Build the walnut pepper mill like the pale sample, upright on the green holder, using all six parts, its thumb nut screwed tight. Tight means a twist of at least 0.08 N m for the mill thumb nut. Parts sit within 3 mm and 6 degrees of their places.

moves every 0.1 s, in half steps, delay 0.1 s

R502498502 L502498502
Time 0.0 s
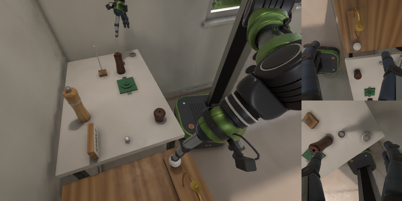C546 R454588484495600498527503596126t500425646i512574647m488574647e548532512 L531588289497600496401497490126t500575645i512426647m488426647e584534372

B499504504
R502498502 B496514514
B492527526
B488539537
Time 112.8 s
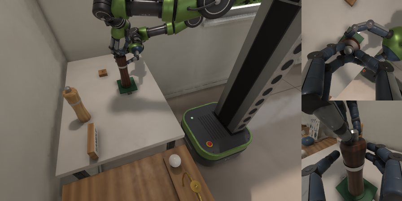C546 R463598415452509413412500548057t500464645i512539647m488537647e557568474 L462587414482597515563500578013t500516644i512476648m488496641e548527381

R507496509i500506500m500508500 L504486500i500495499m500480503
R516496524t500497500m500501500 L504466500t500504500i500501500m500494501
R525494543i500498500 L505444498t500502500m500502501
R534492556 L505432498
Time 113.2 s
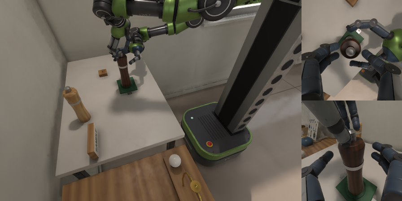C546 R464598418451509413413500549082t500451645i512550647m488550646e560569475 L462584414481597515561500579046t500531645i512468646m488467646e549528381

R538492562 L503432497m500502500
R536492562 L503440497
R531492555 L503458499
R525494543
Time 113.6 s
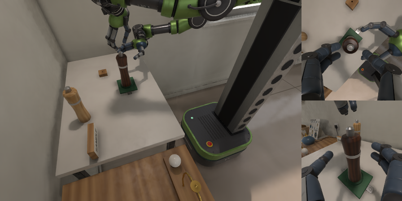C546 R469597427451509413413500550082t500451645i512549647m488549646e565571478 L463574414481597515561500579045t500532645i512469647m488469646e548528381

R518494530 L503490499
R511496516
hold
hold
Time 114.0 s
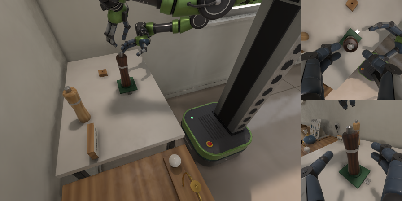C546 R472596433451509413413500549082t500451645i512549647m488549646e568572479 L462572414481597515561500579045t500532645i512469647m488469646e548527381

hold
hold
hold
hold
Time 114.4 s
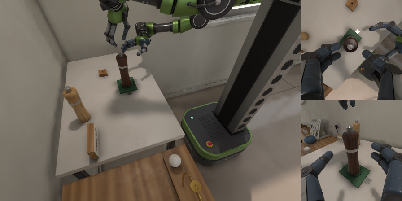C546 R472596433451509413413500549082t500451645i512549647m488549646e568572479 L462572414481597515561500579045t500532645i512469647m488469646e548527381

hold
hold
hold
